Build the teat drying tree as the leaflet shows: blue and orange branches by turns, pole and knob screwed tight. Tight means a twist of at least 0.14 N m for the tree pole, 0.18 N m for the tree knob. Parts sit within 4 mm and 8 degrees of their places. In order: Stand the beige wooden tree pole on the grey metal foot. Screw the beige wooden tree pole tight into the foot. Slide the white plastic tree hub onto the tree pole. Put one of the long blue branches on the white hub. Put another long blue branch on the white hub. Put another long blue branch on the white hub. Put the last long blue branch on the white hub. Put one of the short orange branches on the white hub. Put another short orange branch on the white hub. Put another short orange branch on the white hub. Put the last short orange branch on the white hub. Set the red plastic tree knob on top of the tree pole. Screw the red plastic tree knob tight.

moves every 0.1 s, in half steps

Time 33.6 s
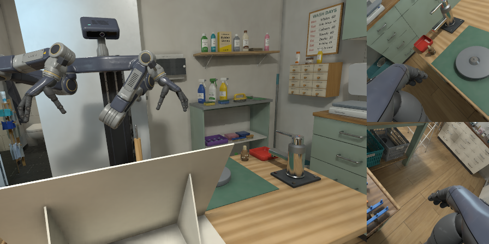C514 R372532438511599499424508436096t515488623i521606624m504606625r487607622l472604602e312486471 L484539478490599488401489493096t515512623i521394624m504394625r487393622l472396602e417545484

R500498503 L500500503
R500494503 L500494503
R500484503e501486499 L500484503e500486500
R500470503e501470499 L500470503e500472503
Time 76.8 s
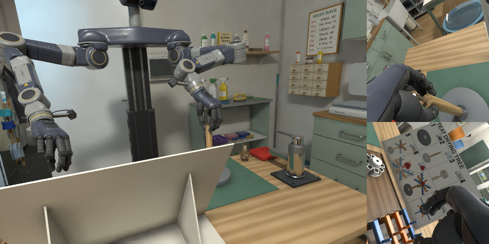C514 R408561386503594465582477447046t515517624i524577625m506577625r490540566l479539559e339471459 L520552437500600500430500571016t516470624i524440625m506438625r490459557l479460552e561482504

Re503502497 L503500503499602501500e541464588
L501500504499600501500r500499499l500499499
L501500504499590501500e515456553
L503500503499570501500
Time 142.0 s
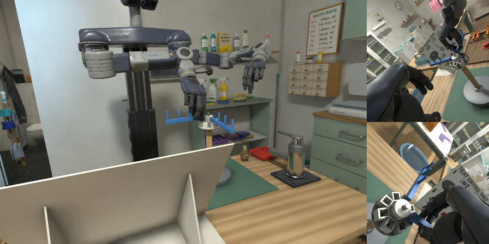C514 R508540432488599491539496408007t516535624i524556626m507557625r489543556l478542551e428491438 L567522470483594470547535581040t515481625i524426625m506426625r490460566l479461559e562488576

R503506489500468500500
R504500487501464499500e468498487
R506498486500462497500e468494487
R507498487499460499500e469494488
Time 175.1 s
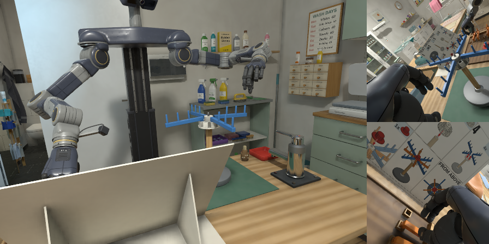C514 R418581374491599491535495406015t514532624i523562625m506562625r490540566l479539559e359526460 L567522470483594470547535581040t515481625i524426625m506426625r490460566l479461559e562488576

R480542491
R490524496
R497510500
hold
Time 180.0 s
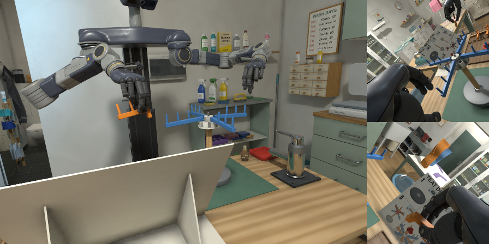C514 R468525406517595473568469433007t515536624i523558625m506557625r490542556l478541551e367513445 L567522470483594470547535581040t515481625i524426625m506426625r490460566l479461559e562488576

R589474542503482509500e580460450
R593484541504480513500e590456454
R594492539505480514500e595458463
R594496539507480516500e599460473
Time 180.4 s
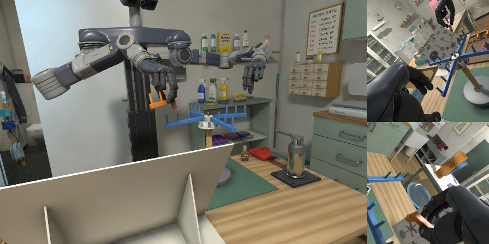C514 R488521415512597479579478443007t515536624i523558625m506557625r490542556l478541551e386503435 L567522470483594470547535581040t515481625i524426625m506426625r490460566l479461559e562489576

R596498538507480516500e602458481
R593500538507480516500
R586510536507482513500t500518493r500501500l500500499
R573522532506486511500
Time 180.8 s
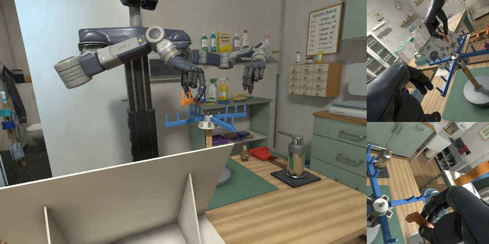C514 R509522423502599485589491454007t515536624i523558625m506557625r490542556l478541551e409496433 L567522470483594470547535581040t515481625i524426625m506426625r490460566l479461559e562488576

R544540519503492506500
R513552507501496501500
R497546500e496520504
R494532500
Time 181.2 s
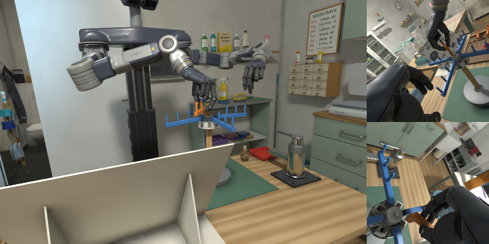C514 R515532426499599487591495458007t514536624i523558625m506557625r490543556l478541551e414499435 L567522470483594470547535581040t515481625i524426625m506426625r490460566l479461559e562488576

R496516501
hold
hold
hold
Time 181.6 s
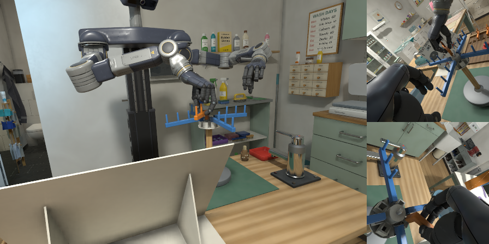C514 R515534426500599487591495458007t514536624i523558625m506557625r490543556l478541551e414500435 L567522470483594470547535581040t515481625i524426625m506426625r490460566l479461559e562488576

hold
hold
R494498500
R494498500
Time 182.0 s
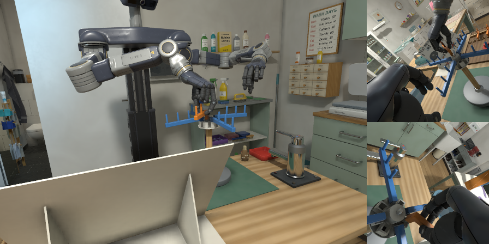C514 R515534426500599487591495458007t514536624i523558625m506557625r490543556l478541551e414500435 L567522470483594470547535581040t515481625i524426625m506426625r490460566l479461559e562488576

R494498500
hold
hold
hold
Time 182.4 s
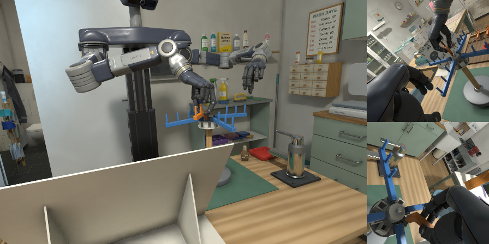C514 R514534425500599487591495458007t514536624i523558625m506557625r490543556l478541551e413500435 L567522470483594470547535581040t515481625i524426625m506426625r490460566l479461559e562488576

R497502503496496501500
R497506506494492503500
R499508504
R497506503
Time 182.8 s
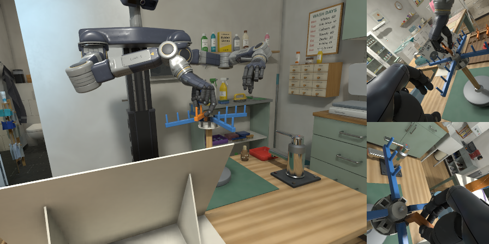C514 R514536426499599485592495461007t514536624i523558625m506557625r490543556l478541551e413500435 L567522470483594470547535581040t515481625i524426625m506426625r490460566l479461559e562488576

R497504503
R499504501
R497506500
R496506501
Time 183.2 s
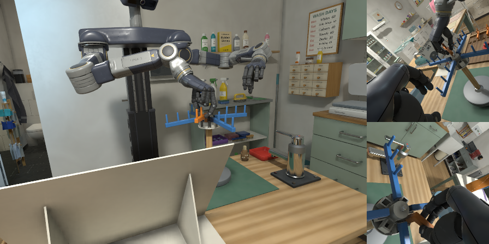C514 R514537426499599485592495461007t514536624i523558625m506557625r490543556l478541551e413501436 L567522470483594470547535581040t515481625i524426625m506426625r490460566l479461559e562488576

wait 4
R499500501
hold
hold
hold
R497504503
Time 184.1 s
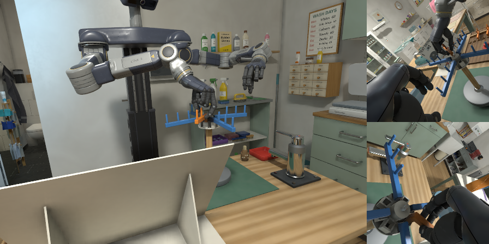C514 R515538426499599485592495461007t514536624i523558625m506557625r490543556l478541551e413502436 L567522470483594470547535581040t515481625i524426625m506426625r490460566l479461559e562488576

R497510503500496500500
R500514500500488500500t500517494m500489495
R504512499499478499500
R509506497500470500500
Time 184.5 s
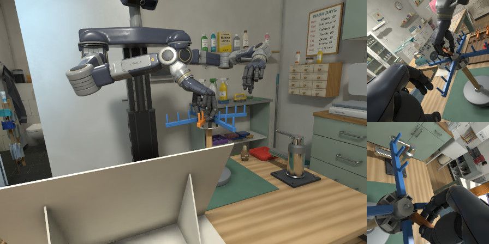C514 R515541426500599484595495470007t514535624i523557625m507557625r490543556l478541551e412503436 L567522470483594470547535581040t515481625i524426625m506426625r490460566l479461559e562488576

R511502497501466499500
R513498499501464499500e504494499
R511498497500464500500e508492500
R513496499499462499500e514498503
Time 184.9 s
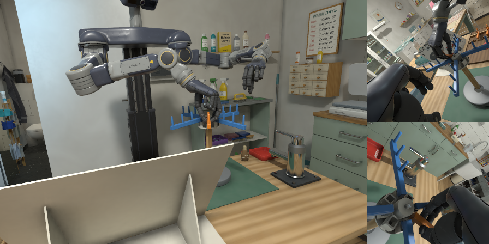C514 R519541425504599486600495496007t514535624i523557625m507557625r490543556l478541551e413502436 L567522470483594470547535581040t515481625i524426625m506426625r490460566l479461559e562488576

R513498502500462497500e518500504
R511500503500464500500
R511498503500464500500
R511498503499466499500
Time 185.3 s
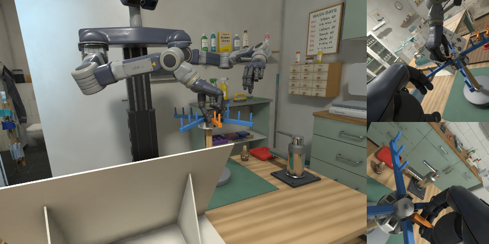C514 R522541425508599488597495524007t514535624i523557625m507557625r490543556l478541551e418502437 L567522470483594470547535581040t515481625i524426625m506426625r490460566l479461559e562488576

R508498503499472499500
R503498503501484499500
R497498503501494499500
hold
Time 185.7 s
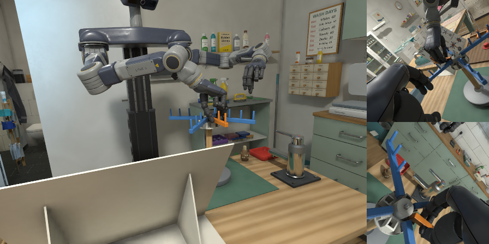C514 R524541425511599489593494537007t514535624i523557625m507557625r490543556l478541551e421502438 L567522470483594470547535581040t515481625i524426625m506426625r490460566l479461559e562488576

hold
hold
hold
R499498501499500501500t500509497i499496499m499495497
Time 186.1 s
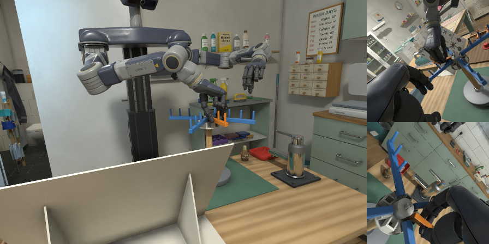C514 R524541425511599489593494537007t514535624i523557625m507557625r490543556l478541551e421502438 L567522470483594470547535581040t515481625i524426625m506426625r490460566l479461559e562488576

Rt501500500i500500501m500499500
R496498501t500498500i500502500m500501500
Rt500498500i500503500m500503500
Rt499498499
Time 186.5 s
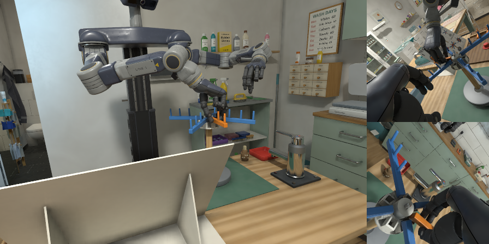C514 R524541425510599489593495537012t515532624i523560625m507559625r490543556l478541551e421502438 L567522470483594470547535581040t515481625i524426625m506426625r490460566l479461559e562488576

Rt500499500i500502500
Rm500503500r500498502l500499501
Rr500499504l501498505
R499492501i500501500l501499504
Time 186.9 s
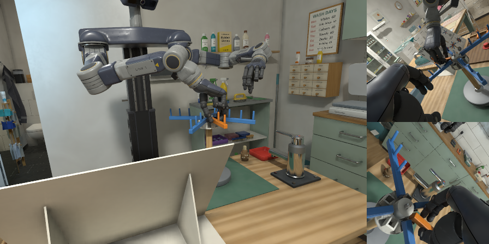C514 R524541425510599489593495537015t514531624i523561625m507562625r490541559l478540553e421502438 L567522470483594470547535581040t515481625i524426625m506426625r490460566l479461559e562488576

R497482503r500499506l501499506
R496466501500506497500r500499505
R496444501500514494500r500499505l500499504
R482438498500524492500r500500502l500500502e466476483
